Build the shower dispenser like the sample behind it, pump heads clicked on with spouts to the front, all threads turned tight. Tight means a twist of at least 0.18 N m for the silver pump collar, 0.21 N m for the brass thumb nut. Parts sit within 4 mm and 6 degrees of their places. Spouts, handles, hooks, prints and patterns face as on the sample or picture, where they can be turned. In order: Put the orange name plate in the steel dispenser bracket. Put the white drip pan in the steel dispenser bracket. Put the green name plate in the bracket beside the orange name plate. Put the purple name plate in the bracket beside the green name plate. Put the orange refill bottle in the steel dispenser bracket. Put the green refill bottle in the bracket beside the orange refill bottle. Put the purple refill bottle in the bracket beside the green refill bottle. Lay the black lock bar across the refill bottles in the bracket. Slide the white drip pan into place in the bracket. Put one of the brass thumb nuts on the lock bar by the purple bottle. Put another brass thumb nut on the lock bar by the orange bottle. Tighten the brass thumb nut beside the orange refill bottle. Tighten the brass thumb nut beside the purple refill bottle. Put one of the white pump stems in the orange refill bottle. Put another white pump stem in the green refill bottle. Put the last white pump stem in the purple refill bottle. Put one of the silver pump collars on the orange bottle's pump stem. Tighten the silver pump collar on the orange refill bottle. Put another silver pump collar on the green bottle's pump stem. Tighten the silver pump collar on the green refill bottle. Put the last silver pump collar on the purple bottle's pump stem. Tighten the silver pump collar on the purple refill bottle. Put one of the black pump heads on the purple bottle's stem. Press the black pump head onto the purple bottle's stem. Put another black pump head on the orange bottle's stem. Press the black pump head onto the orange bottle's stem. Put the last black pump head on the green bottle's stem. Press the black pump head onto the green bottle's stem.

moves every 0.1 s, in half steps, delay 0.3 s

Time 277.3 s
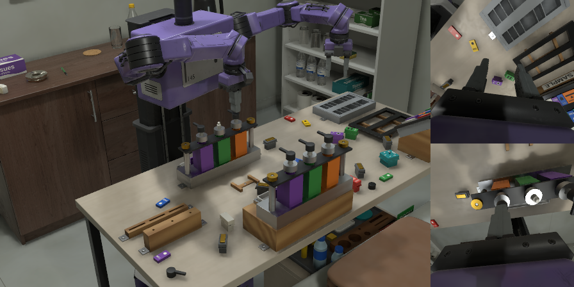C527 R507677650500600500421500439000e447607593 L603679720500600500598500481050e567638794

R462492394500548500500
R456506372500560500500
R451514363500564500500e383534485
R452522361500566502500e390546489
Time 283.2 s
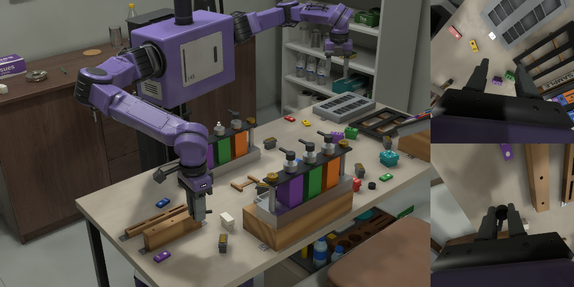C527 R479698539500600499446501584023e412626586 L603679720500600500598500481050e567638794

R547458624502426500500
R540460627502426500500
R536460628502426500500e508488501
R530462629502426500500
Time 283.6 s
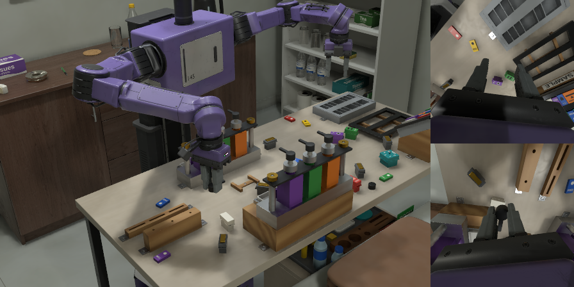C527 R489690559500600499415501553023e411624587 L603679720500600500598500481050e567637794

R523462630502426500500
R517464631502424500500
R513464634502426500500
R506466635502426502500
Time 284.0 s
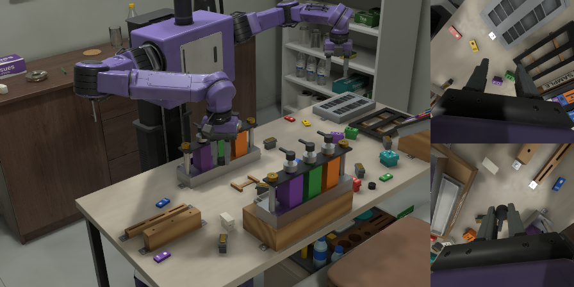C527 R495683581500600499401501511023e411621587 L603679720500600500598500481050e567638794

R502466636502426502500e531478499
R496468635502426502500
R490472636504428501500
R485478631504432501500
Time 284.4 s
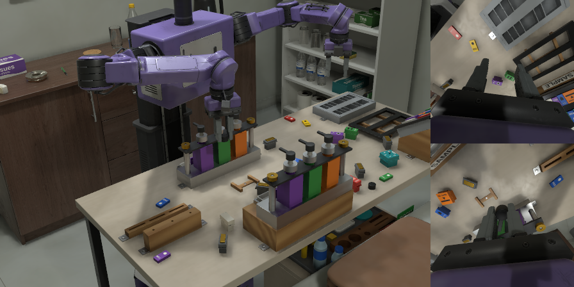C527 R497677604500600499406500466023e414617588 L603679720500600500598500481050e567638794

R482482623504436501500
R482492598502448500500
R485502572502462500500
R493506541502480500500
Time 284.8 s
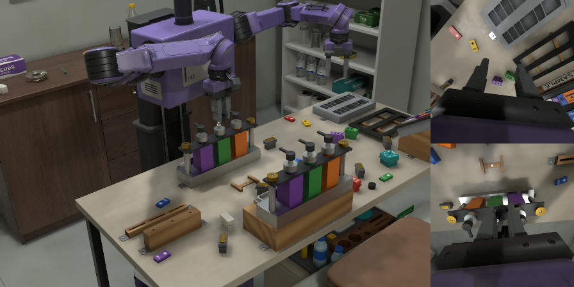C527 R495672627500600499428500430023e420612588 L603679720500600500598500481050e567637794

R497504518
hold
hold
R500516502502502500500
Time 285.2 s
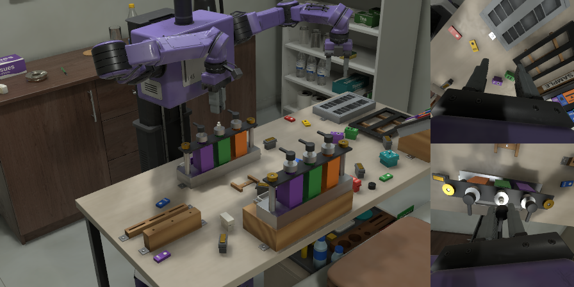C527 R493672639500600499445500417023e426609589 L603679720500600500598500481050e567637794

R500532502500506500500e510520492
R500544502e512524490
R500544500
R500534500
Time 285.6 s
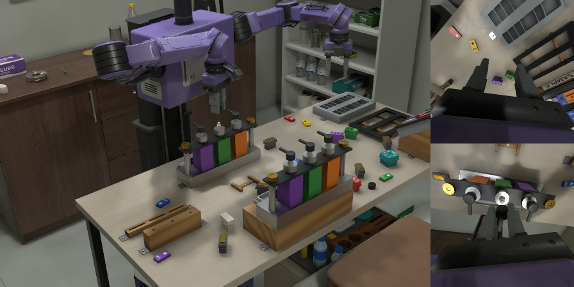C527 R493673639500600500445500417023e426609589 L603679720500600500598500481050e567637794

R500524500
R500516500
R500512500
R500508500
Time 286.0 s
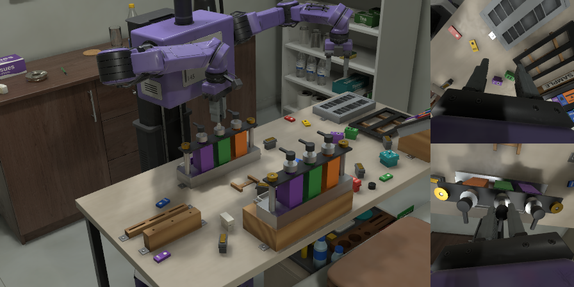C527 R493680639500600500443500418023e428613587 L603679720500600500598500481050e567638794

hold
hold
hold
R500500500500500500510
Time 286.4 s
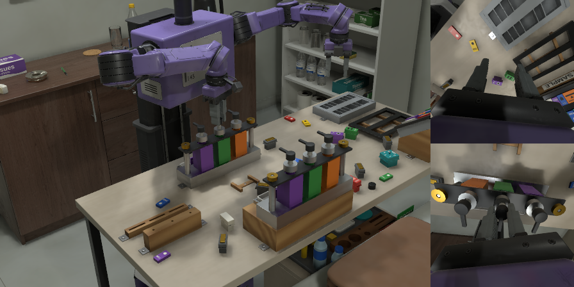C527 R493682639500600500443500418023e429614587 L603679720500600500598500481050e567637794

hold
hold
hold
R498496500
R500484500
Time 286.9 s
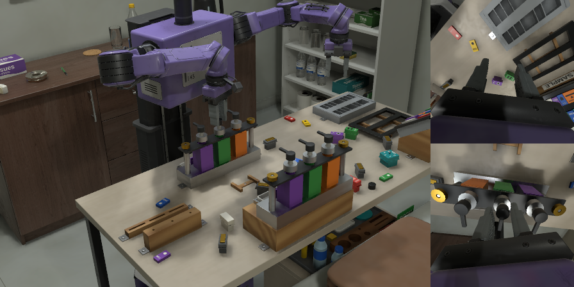C527 R493682639500600500443500418033e429614587 L603679720500600500598500481050e567637794

R500472500
R500474500
R500484500
hold
hold
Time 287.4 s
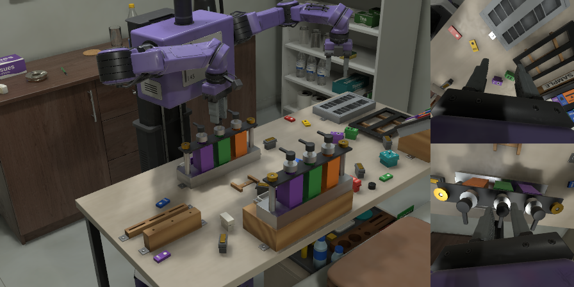C527 R493679639500600500443500418033e428613587 L603679720500600500598500481050e567637794

hold
R500500500500500500467
hold
hold
hold
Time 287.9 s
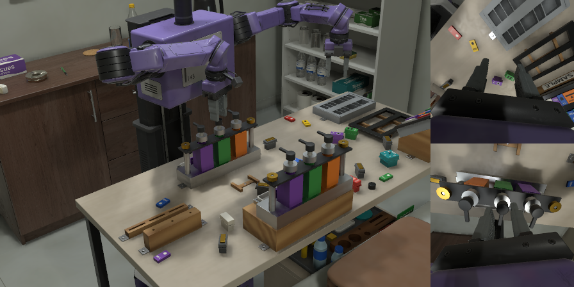C527 R493678639500600500443500418033e428612588 L603679720500600500598500481050e567637794

R500506500
R500512500
R498520500
R498522500
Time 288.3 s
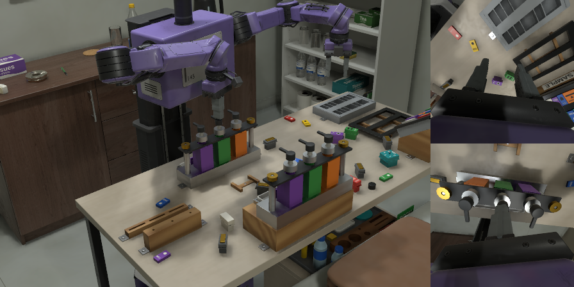C527 R493678639500600500443500418000e428612588 L603679720500600500598500481050e567637794

R498526500
R500530498
R498530498502500502500
hold
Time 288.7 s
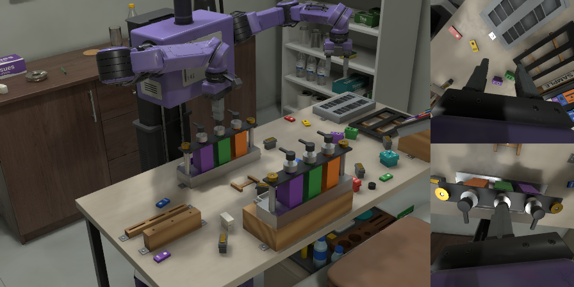C527 R493679639501600499443500418000e428612588 L602679720500600500598500481050e567637794

R498524498
R498514498
R498502498
R498490498
R500484500
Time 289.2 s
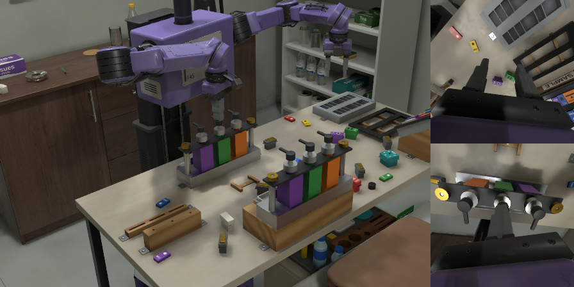C527 R493679639501600499443500418000e428612588 L602679720500600500598500481050e567637794

hold
R500492502
hold
hold
